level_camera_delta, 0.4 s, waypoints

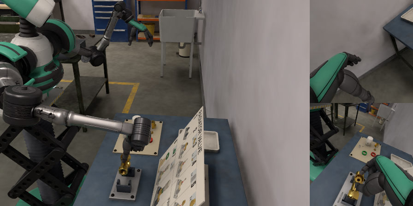R -104 602 724, -32 95 4, 10 -1 99, 12, tips 14 29 124, 15 66 125, 7 45 63, -10 43 56, -22 41 51. L -83 428 1470, 0 100 0, -99 0 11, 96, tips 15 12 123, 21 -106 124, 4 -106 125, -13 -107 122, -28 -104 102. Base. Camera 726, 0 48 88, 100 0 0

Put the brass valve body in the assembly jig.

R502518496500500500488t502523492i504478493m500499500r500500500l500500500 L500500500 B500500500
